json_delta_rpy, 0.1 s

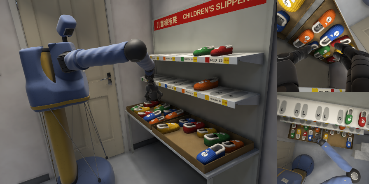R 723 -175 262, 26 37 -89, -81 59 1, 66, tips 0 -45 176, 15 43 178, -15 44 178. Base. Camera 171 -1548 729, 27 93 -26, 95 -31 -9

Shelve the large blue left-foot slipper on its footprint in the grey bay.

{"arm": {"position": {"x": -3.5, "y": 10.8, "z": -14.7}, "rotation": {"roll": 1.2, "pitch": -0.5, "yaw": -3.9}}}
